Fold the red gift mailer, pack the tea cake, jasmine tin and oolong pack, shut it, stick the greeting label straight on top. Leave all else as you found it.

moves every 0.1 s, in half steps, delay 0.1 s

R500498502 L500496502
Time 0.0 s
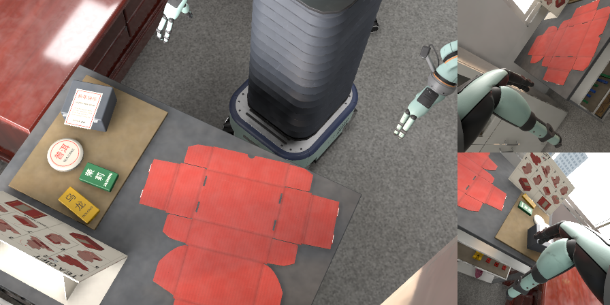C565 R457844501500600500433500426080t513490603i518589604m503590605e486846573 L600837426500600500567500574081t513510603i518411604m503411605e663813495

R500502502e490502504 L500502502e506492498
R498512502e469508513 L498512502e516482497
R498526502e457520516 L498524502e520484495
R498540502e457530516 L498536502e518496497
R498550502e471540513 L498548502500500500500e512506499
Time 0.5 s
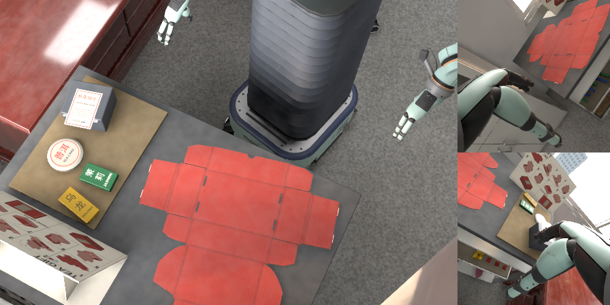C565 R457849501500600500433500426080t513490603i518589604m503590605e480848576 L600842426500600500567500574081t513510603i518411604m503411605e665810494

R498550502500500498500e490544505 L500550502e510512498
R500544502e498546500 L500542502e506516498
R500536502e496544498 L500536502e504518498
R500536502e490542500 L500536502500500500500e502520498
R498536502e490542500 L500534504e502520498
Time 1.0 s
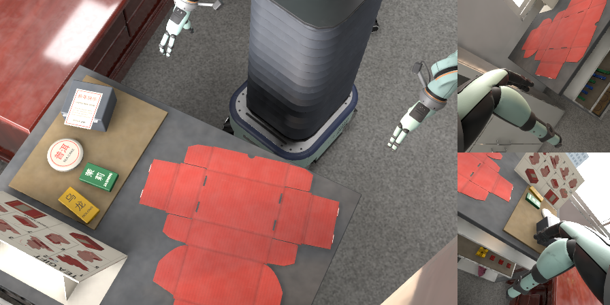C565 R457862500501600500433501426080t513490603i518589604m503590605e476860578 L600855425500600501567499574081t513510603i518411604m503411605e668814494

R498536504e494544498 L498534504e502520498
R500538504e498546496 L498538502e500522498
R500538502e500548494 L500538502e500524500
R500538502e500548492 L500536502e500522500
R500536502e500548492 L500534504e500520500
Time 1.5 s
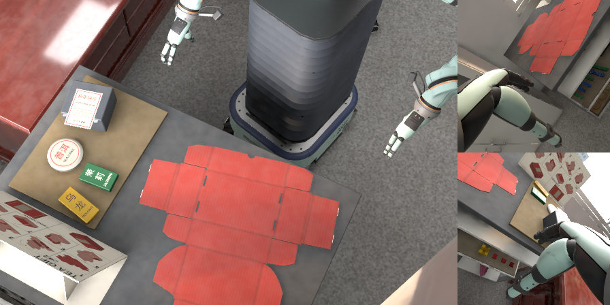C565 R457873500501600500433501426080t513490603i518589604m503590605e474872577 L600867426500600501567499574081t513510603i518411604m503411605e668820493

R500528502e503548488 L500528504e500516502
R500516502e505540482 L500518504e500508500
Re503522488 Le500496500
R500498504500500502500
hold
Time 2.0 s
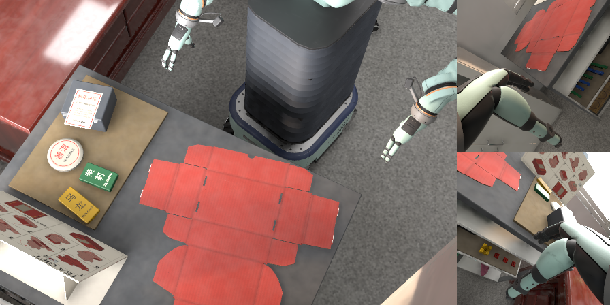C565 R457879500501600500433500426080t513490603i518589604m503590605e475883574 L600872426500600501567499574081t513510603i518411604m503411605e668823494

hold
R500500502 L500498502
B501501501
B506506510
B516517526
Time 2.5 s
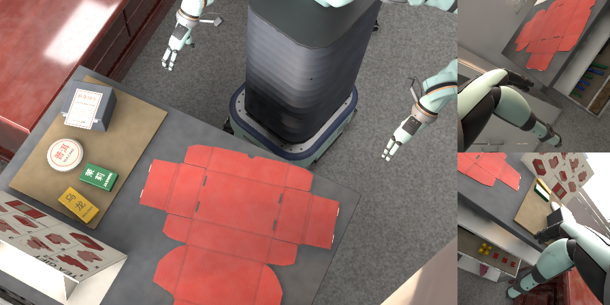C565 R457879500500600500433500425080t513490603i518589604m503590605e475883574 L601872426500600501566499575081t513510603i518411604m503411605e668822493

B525528542
B532536552
B535539556
R502498496500500500500 B533537554
B527530545
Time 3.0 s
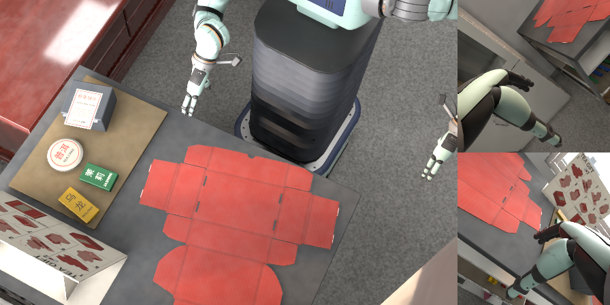C565 R472879459500600501447501415080t513490603i518589604m503590605e476883540 L626873411500600501552499585081t513510603i518411604m503411605e679822491

B518520530
hold
L495490512498500500500
hold
R498500500 L498498500
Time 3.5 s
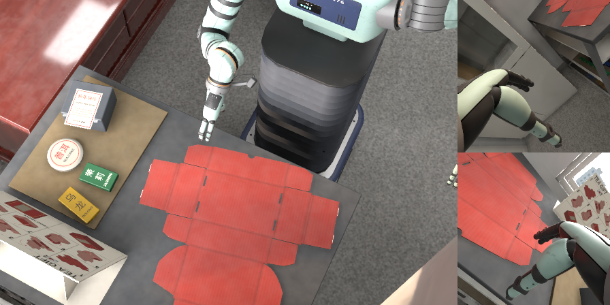C565 R480878446500600500454500411080t513490603i518589604m503590605e479883522 L638872409500600500546500589081t513510603i518411604m503411605e686822492

hold
hold
hold
hold
hold
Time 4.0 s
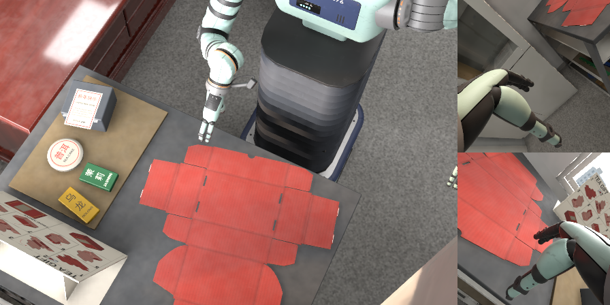C565 R480879445500600500454500411080t513490603i518589604m503590605e479883521 L638872408500600501546499589081t513510603i518411604m503411605e686822491

hold
R474506467493510490500t500503501i500497501m500497500 L461506480502488508500t500497501i500503501m500503500
R449514433485522479500t500509501i500491501m500491500 L424514458503478516500t500492501i500509501m500509500
R438520421481526477500t500512501i500489501m500488500 L408516451505474520500t500488501i500511501m500512500
R438520421481526477500t500512500i500488500m500488500 L406516453505472520500t500488500i500512500m500512500e479528407
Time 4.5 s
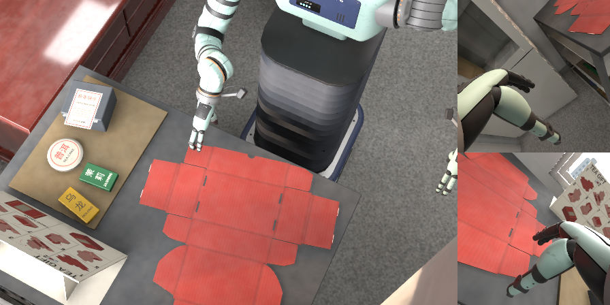C565 R474881436509599493445500417076t513495605i518583606m503584605e476881519 L627875403492600502537501593077t513506605i518417606m503416605e686824483

R438518423479526477500t500511500i500490500m500488500 L406518455503472520500t500489500i500510500m500512500e472538411
R440516423479528477500t500511500i500489500m500488500 L408516457503472522500t500489500i500511500m500512500e462548414
R442516423479528477500t500514500i500489500m500488500 L408516459503472522500t500486500i500512500m500512500e454562422
R442518421479526477500t500512500i500489500m500488500 L408518457503472520500t500488500i500511500m500512500e443578429
R442518421479526477500t500511500i500488500m500488500 L406518457503472520500t500489500i500512500m500512500e431588437
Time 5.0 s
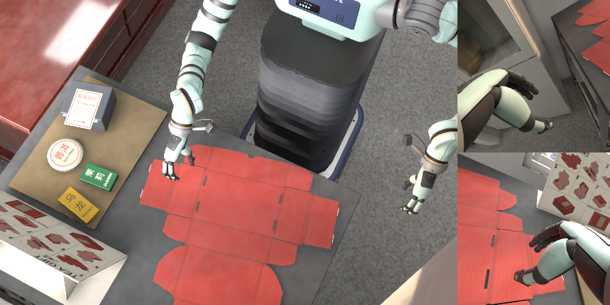C565 R458887413527592473426502433041t513513605i518566606m503566605e471876511 L601880390473596502510501599041t513488605i518434606m503434605e677834459

R444518423479528477500t500510500i500488500m500488500 L404518459503474522500t500490500i500513500m500512500
R447520431481526479500t500509500i500494500m500495500 L404518459503474522500t500490500i500509500m500511500
R453522442483522481500t500504500i500495500m500495500 L404518461503472520500t500491500i500507500m500506500
R462524456485518485500t500504500 L404518463505472520500t500496500m500504500
R471524471489516489500t501508498i500492498m500495499 L404518461503472520500t500499499i500502499
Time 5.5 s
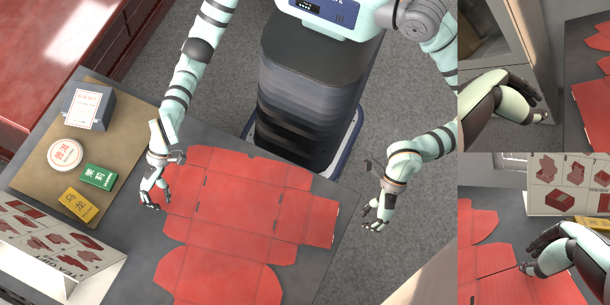C565 R445893393537580453414510449017t513524605i518554606m503554606e470867498 L575886378456590497485496599013t513474605i518448606m503449606e656856444

R485516485492510494500t500502500i500499500m500499500 L404518461503472522500t500494498i500506498m500503499
L406518461503472522500t500498500i500501500m500500499
L412518466503474518500
Ri500501500 L419520472503476516500
L435524481501480514500i500499500m500500501
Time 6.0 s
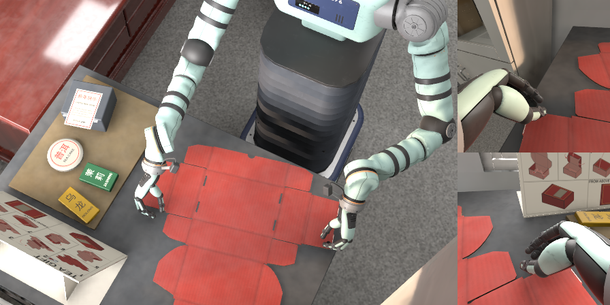C565 R442896390537576447412511454012t513527605i518552606m503552605e470865495 L550892367442581488463487592008t513471604i518451605m503450605e628869437

L453522488501486512500
L474512497500492506500
L492502502
hold
L500498502
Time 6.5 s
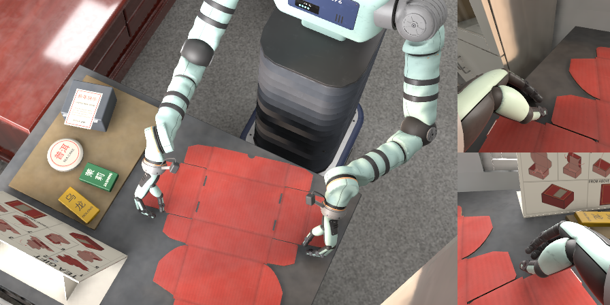C565 R442896390537576447412511454013t513527605i518552605m503552605e470865495 L541896364438577483456484588008t513471605i518450605m503450606e617872437

hold
hold
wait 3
R502492504 L502494502
L502492502
L502494502
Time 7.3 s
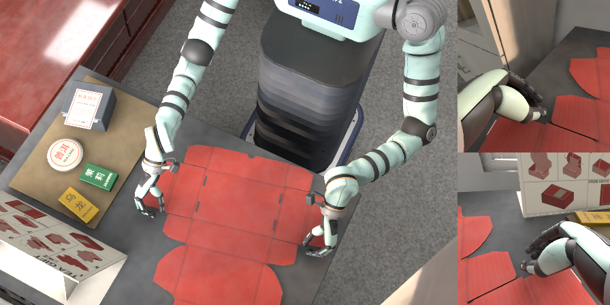C565 R442896390537576447412511454013t513527605i518552605m503552605e470865495 L541896364438577483456484588008t513471605i518450605m503450606e616872437

hold
hold
R502504504 L502504504
R502510506 L502510506
R502512506 L500512506500500502500e502500500
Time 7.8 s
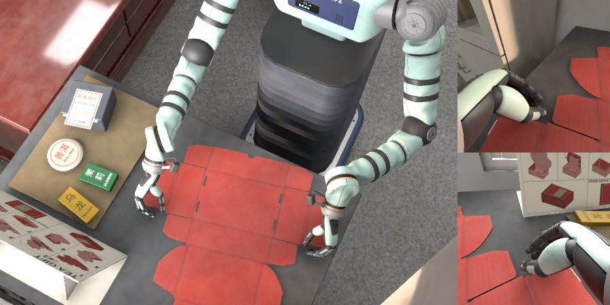C565 R442897390537576447412511454013t513527605i518552605m503552605e470865495 L541897364438577483456484588008t513471605i518450605m503450606e617872437

R502512506 L502512506e502498500
L502506504
hold
hold
hold
R503498514 L503496514m500499500
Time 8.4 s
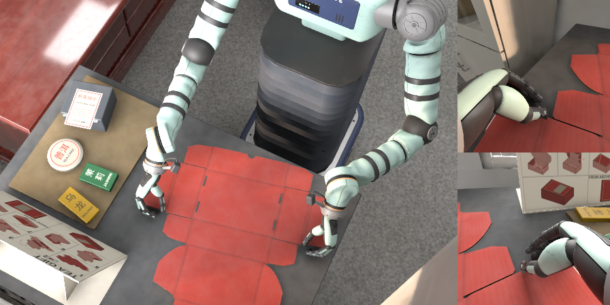C565 R442899391537576447412511454013t513527605i518552605m504552605e470866496 L541899365438576483456483588008t513471605i518450605m504450606e617872438

R509496530 L509494526
R519496553500504500500 L510494535500502500500
R529498571500506500500e517550563 L512496539500506500500
R530498578500508498500e521548567 L514496539500510500500
R528498573500508498500 L514498537500510500500m500501500
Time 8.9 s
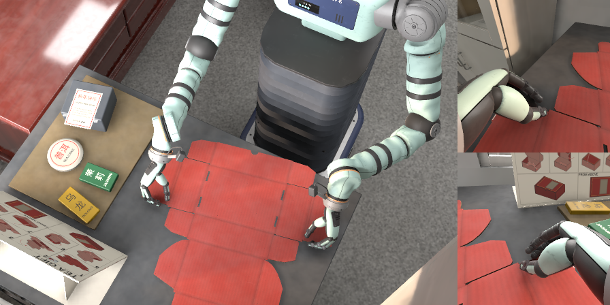C565 R446899401535577446411510456013t513527605i518552605m504553605e473874506 L543899371438577484457483589009t513471605i518450605m504449605e621874442

R527498567500508500500e523532557 L512498533500508500500
R527500565500508500500e507524560 L511498531500508500500
R525500561502508498500e507520556 L511498529500508500500
R523500557502508498500e520518547 L509498528502510500500
R521500553500508498500m499500500 L509498526502510500500
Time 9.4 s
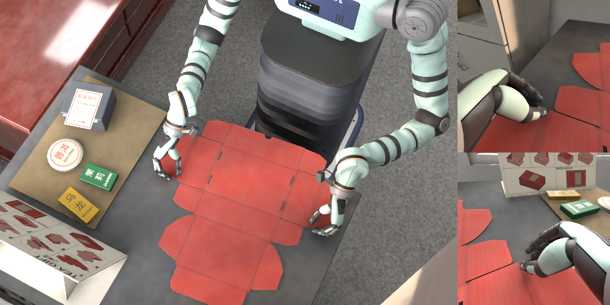C565 R452899419531577443407511464013t513527605i518552605m504552605e478883523 L547899380437577489465484592008t513471605i518450605m504450605e629876446

R522500549500508498500 L509498522500508500500e524494503
R520500545500508500500e512510539 L509498520500508500500
R516500543500508500500e498504540 L507498520500508500500m500499500
R514500539500508498500e504504532 L505496518500508500500
R512500533502508498500e515506525 L505498516500508500500
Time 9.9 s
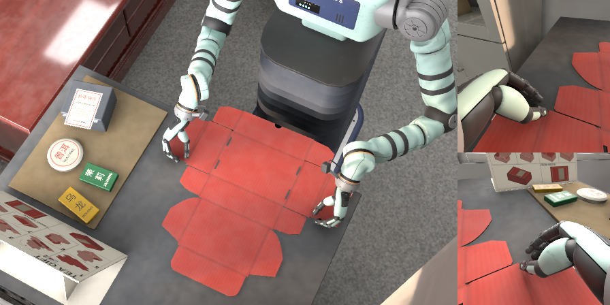C565 R457899432526576441405511471012t513527605i518552605m503552605e483886535 L549899386436577495472483595008t513471605i518450605m504450605e635874448

R509500520m500501500 L504498510500506500500
R504500508500502500500
hold
Rm500501501 Lm499500500
hold
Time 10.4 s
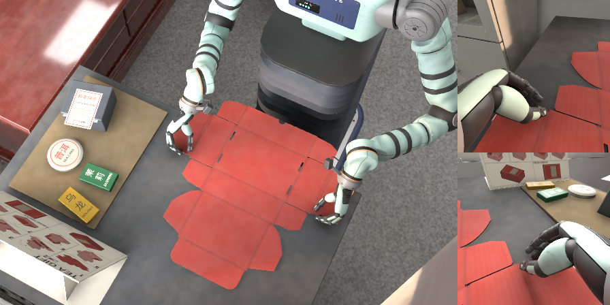C565 R459899436524576440404511475012t513527605i518552605m503551604e485887538 L550899388436577497476483596009t513471605i518450605m504450605e637874448

hold
R526470503500498500500m500502501e498500498 L496490490503512512500
R554446507500496500500e500500496 L491482480509522522500
R574450512498494502500e504500500 L489476475511526527500
R585466516m500499500e512504509 L489478475511526527500m501500500
R587478520498496500500m500499500e509504510 L485480473509526528500
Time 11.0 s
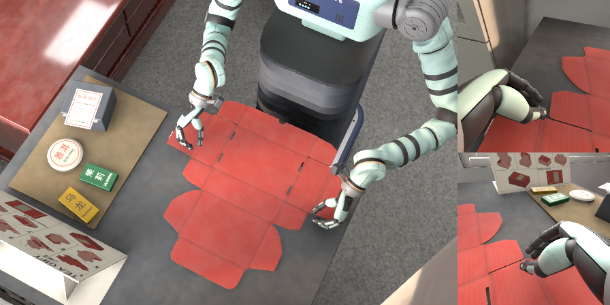C565 R469891438525576440404510473013t513527605i518552605m503553606e485887538 L548896385427568510492476597009t513471605i518450605m503450605e641868443

R585484520498494500500e509502510 L483484473509526528500
R583490520498494500500e523504511 L481488473509526526500
R581494520498494500500e520504509 L479490471509526526500e471488471
R577498520498494500500e510502506 L480492469511524527500e453508480
R575500520500494500500e502500504 L477494471511524527500
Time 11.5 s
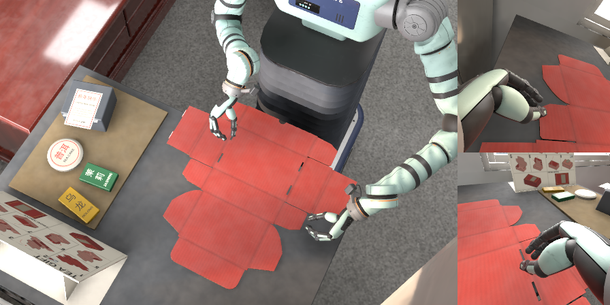C565 R492888443527575440405508469013t513527605i518552605m503552605e490888541 L543893378418546535522469593009t513471605i518450605m504450605e639861434

R571502520498494500500e500500500 L473498473509526528500
R569506519e510502502 L473502477509526528500
R565508519498496500500 L473506477509524526500
R563508517498494500500 L475504479507522524500
R561514515500494500500 L482502491505514514500
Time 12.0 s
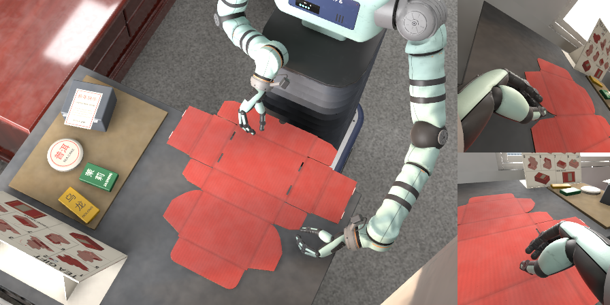C565 R511889447528575440407507465013t513527605i518552605m503552605e493889543 L536893371421520558552471580009t513471605i518450605m504450605e617863428

R557518515500494500500
R549522514498494500500e502500504
R539528512498496500500
R522526507
R506520502500498500500
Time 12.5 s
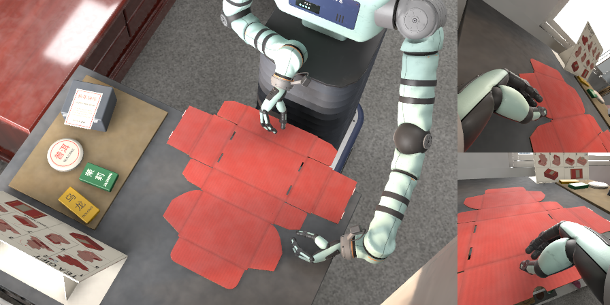C565 R526895451530574440408506461013t513527605i518552605m503552605e497889545 L534893370424514563558472576009t513471605i518450605m504450605e607860425

R500516502
R498516502
R500516502
R500516502m500501500
R500516504
